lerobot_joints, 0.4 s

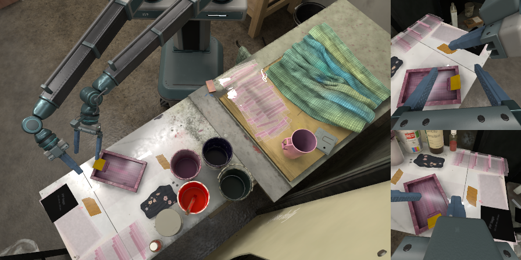R joints 24 214 237 48 -74 -76, 957 -387 148, 53 54 -65, 71 -70 0, 0. L joints -37 192 230 -24 -45 -147, 886 -369 148, 74 -19 -65, -25 -97 1, 80. Torso joints 515. Camera 1162 90 1153, -36 -2 -93, -3 100 -1
{"right_j1.pos": 23.9, "right_j2.pos": 214.1, "right_j3.pos": 236.7, "right_j4.pos": 47.7, "right_j5.pos": -74.3, "right_j6.pos": -76.3, "right_grip.pos": 0, "left_j1.pos": -36.7, "left_j2.pos": 191.7, "left_j3.pos": 229.8, "left_j4.pos": -23.9, "left_j5.pos": -44.8, "left_j6.pos": -147.4, "left_grip.pos": 100, "t1.pos": 514.7}

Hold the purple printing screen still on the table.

{"right_j1.pos": 23.8, "right_j2.pos": 214.4, "right_j3.pos": 236.9, "right_j4.pos": 47.4, "right_j5.pos": -74.3, "right_j6.pos": -76.2, "right_grip.pos": 0, "left_j1.pos": -36.7, "left_j2.pos": 192.0, "left_j3.pos": 230.1, "left_j4.pos": -23.7, "left_j5.pos": -45.0, "left_j6.pos": -147.6, "left_grip.pos": 100, "t1.pos": 485.4}
